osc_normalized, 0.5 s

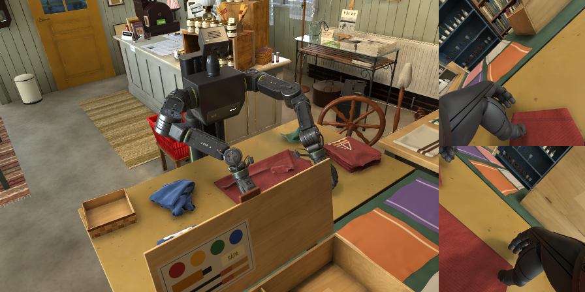R 661 -207 33, 0 0 -100, 100 4 0, 41, tips 13 13 104, 18 66 106, 3 66 106, -11 66 102, -23 68 92. L 732 88 33, 0 0 -100, -100 -4 0, 40, tips 13 -13 104, 17 -66 106, 3 -66 105, -11 -66 102, -23 -68 91. Base. Camera 1461 -759 888, -76 40 -52, 51 86 -8

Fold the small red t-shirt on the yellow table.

[0.010, -0.006, -0.107, 0.000, 0.000, 0.000, 0.00, 0.000, 0.000, 0.000, 0.000, 0.000, 0.000, 0.000, 0.000, 0.000, 0.000, 0.000, 0.000, 0.000, 0.000, 0.000, 0.006, -0.005, -0.103, 0.000, 0.000, 0.000, 0.00, 0.000, 0.000, 0.000, 0.000, 0.000, 0.000, 0.000, 0.000, 0.000, 0.000, 0.000, 0.000, 0.000, 0.000, 0.000, 0.000, 0.000, 0.000]
